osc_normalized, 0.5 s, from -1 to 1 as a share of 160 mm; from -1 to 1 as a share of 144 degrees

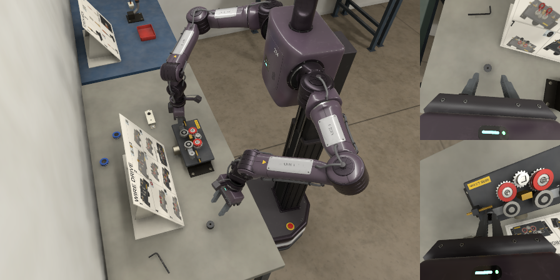R 482 -106 103, 0 0 -100, 12 99 0, 8. L 407 354 121, 42 11 -90, 25 -97 0, 50. Base. Camera 550 924 1224, -12 -62 -77, -98 20 0

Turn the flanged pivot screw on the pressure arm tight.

[0.002, 0.001, -0.001, -0.001, 0.000, -0.003, 0.61, 0.000, 0.000, 0.000, 0.000, 0.000, 0.000, 0.10, 0.000, 0.000, 0.000]
